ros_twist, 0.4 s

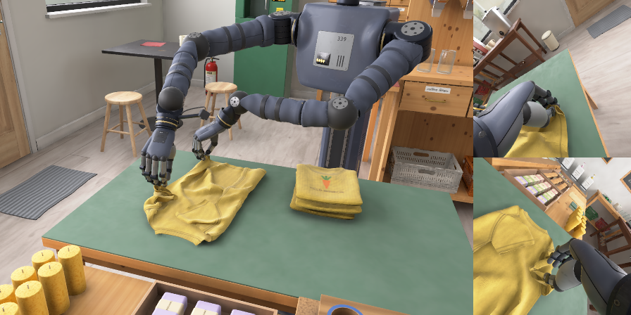R 700 -194 67, 0 0 -100, 92 40 0, 19, tips 15 30 124, 21 64 125, 4 64 125, -13 65 121, -28 67 110. L 450 -259 29, 0 0 -100, -58 81 0, 0, tips 13 -50 120, 25 -55 125, 3 -57 126, -12 -47 120, -27 -51 110. Base. Camera 1354 510 583, -74 -52 -43, -59 80 3

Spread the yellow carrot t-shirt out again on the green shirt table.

right_twist: {linear: {x: -0.009, y: -0.009, z: -0.029}, angular: {x: 0.00, y: 0.00, z: 0.00}}
right_gripper: {position: 0.032}
right_thumb: {thumb_x: 0.000, thumb_y: -0.008, thumb_z: 0.000}
right_index: {index_x: 0.000, index_y: 0.007, index_z: 0.000}
right_middle: {middle_x: 0.000, middle_y: 0.006, middle_z: -0.001}
right_ring: {ring_x: 0.000, ring_y: 0.007, ring_z: 0.000}
right_little: {little_x: 0.000, little_y: 0.006, little_z: 0.000}
left_twist: {linear: {x: 0.000, y: 0.000, z: 0.000}, angular: {x: 0.00, y: 0.00, z: 0.00}}
left_gripper: {position: 0.000}
left_thumb: {thumb_x: 0.000, thumb_y: 0.000, thumb_z: 0.000}
left_index: {index_x: 0.000, index_y: 0.000, index_z: 0.000}
left_middle: {middle_x: 0.000, middle_y: 0.000, middle_z: 0.000}
left_ring: {ring_x: 0.000, ring_y: 0.000, ring_z: 0.000}
left_little: {little_x: 0.000, little_y: 0.000, little_z: 0.000}
cmd_vel: {linear: {x: 0.000, y: 0.000}, angular: {z: 0.000}}
